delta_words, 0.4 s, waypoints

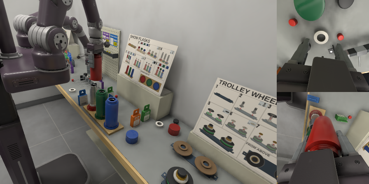R -226 296 885, 0 100 0, 37 0 93, 69. L -410 526 1354, 0 100 -1, 18 -1 -98, 68. Base. Camera 598, 5 46 89, 99 -10 0

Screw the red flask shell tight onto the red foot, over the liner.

R left 6 down 6 near 46 ccw 18 close 13 L right 0 tipaway 0 B500500500
